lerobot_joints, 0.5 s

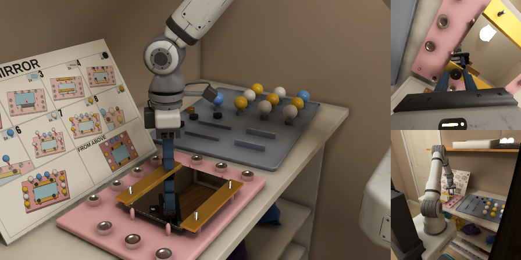R joints -27 39 102 0 39 166, 544 251 62, 0 0 -100, -66 75 0, 34. Torso joints 510. Base. Camera 59 841 475, 52 -74 -41, -82 -58 0
{"j1.pos": -27.4, "j2.pos": 38.9, "j3.pos": 101.7, "j4.pos": 0.1, "j5.pos": 39.4, "j6.pos": 166.1, "grip.pos": 31, "t1.pos": 509.9, "forward.pos": 0.0, "left.pos": 0.0, "turn_left.pos": 0.0}

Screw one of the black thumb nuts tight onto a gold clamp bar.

{"j1.pos": -27.4, "j2.pos": 39.0, "j3.pos": 101.6, "j4.pos": 0.0, "j5.pos": 39.4, "j6.pos": 102.2, "grip.pos": 31, "t1.pos": 509.9, "forward.pos": 0.0, "left.pos": 0.1, "turn_left.pos": 0.0}
